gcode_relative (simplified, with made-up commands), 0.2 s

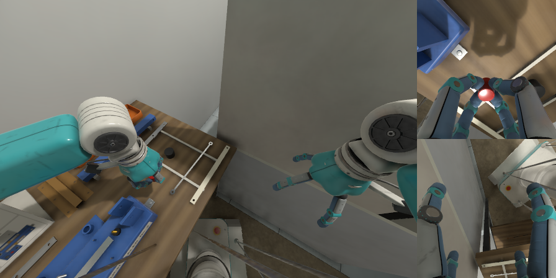R 242 -234 121, 0 -1 -100, 0 100 -1, 126, tips 0 -73 123, 72 0 123, 0 72 123, -72 0 123. L 285 155 75, 0 1 -100, 50 86 1, 14, tips 0 13 122, 14 0 122, 0 -14 122, -14 0 122. Base. Head 0 55. Camera 147 0 452, 57 0 -82, 0 -100 0

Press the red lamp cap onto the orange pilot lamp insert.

T2 G91 G1 X28.4 Y7.6 Z28.5 A0.0 B0.0 C0.0 S0.0
